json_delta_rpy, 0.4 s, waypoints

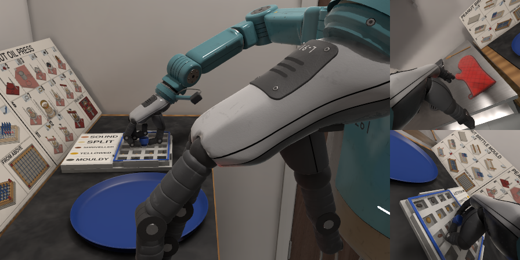R 470 -414 32, 7 1 -100, 98 19 7, 8, tips 17 31 103, 18 63 106, 6 45 63. L 443 245 237, 0 0 -100, -100 0 0, 96, tips 15 12 123, 21 -106 124, 4 -106 125. Base. Camera 517 422 391, -20 -92 -35, -98 21 0

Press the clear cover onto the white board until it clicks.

{"right": {"position": {"x": 0.2, "y": -0.4, "z": 4.9}, "rotation": {"roll": -0.1, "pitch": 1.0, "yaw": 0.0}, "grip": 0.00, "thumb": {"thumb_x": 0.3, "thumb_y": 5.3, "thumb_z": -0.2}, "index": {"index_x": 1.1, "index_y": -9.7, "index_z": -2.8}, "middle": {"middle_x": 0.0, "middle_y": -0.3, "middle_z": 0.2}}, "left": {"position": {"x": 2.8, "y": -1.1, "z": -0.4}, "rotation": {"roll": 0.1, "pitch": 0.1, "yaw": 0.0}}, "base": {"forward": -0.1, "left": -0.1, "turn_left": 0.0}}
